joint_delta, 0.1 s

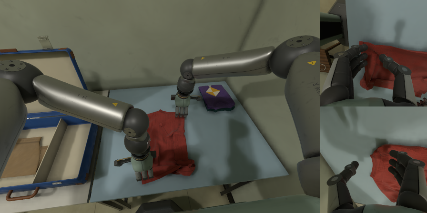R joints 100 27 -121 89 -59 -5 -21, 625 -184 835, 24 -4 -97, -96 12 -24, 75, tips 0 -47 145, 23 45 146, 0 45 147, -23 45 147. L joints 93 13 -112 126 -70 -8 25, 321 34 824, -4 0 -100, 100 7 -4, 27, tips 0 22 145, 23 -22 147, 0 -22 147, -23 -22 147. Torso joints 707. Base. Head -7 49. Camera 133 -10 1431, 65 -8 -75, -12 -99 0

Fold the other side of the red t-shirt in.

R479488496471516495488501t500500500i500501500m500500500r500501500 L477491484484508476496499t500501500i500501500m500501499r500500500 B500500500 E500500
